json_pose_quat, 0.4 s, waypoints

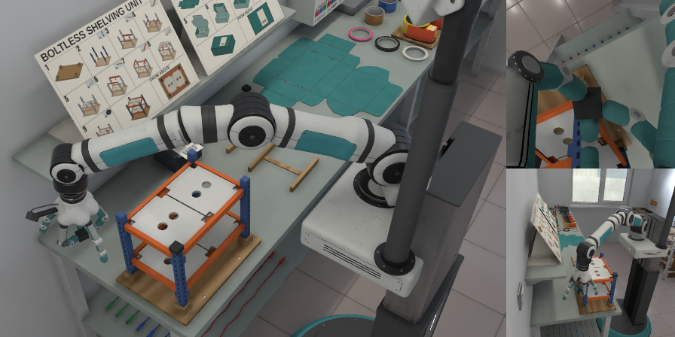R 626 493 236, 8 3 -100, 16 -99 -1, 24, tips 0 -20 132, 90 -29 145, 11 15 132, -14 17 132, -89 -29 145. Base. Camera -273 1051 1417, 41 -59 -70, -82 -57 1
{"arm": {"position": [0.626, 0.493, 0.236], "rotation": [0.010, -0.996, -0.080, -0.041], "gripper": 0.024, "thumb": [0.000, -0.020, 0.132], "index": [0.090, -0.029, 0.145], "middle": [0.011, 0.015, 0.132], "ring": [-0.014, 0.017, 0.132], "little": [-0.089, -0.029, 0.145]}, "base": [0.000, 0.000, 0.000]}

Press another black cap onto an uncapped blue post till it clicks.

{"arm": {"position": [0.596, 0.451, 0.294], "rotation": [0.065, -0.983, -0.173, -0.006], "gripper": 0.010, "thumb": [0.000, -0.016, 0.129], "index": [0.089, -0.029, 0.145], "middle": [0.009, 0.013, 0.130], "ring": [-0.011, 0.012, 0.129], "little": [-0.090, -0.029, 0.145]}}
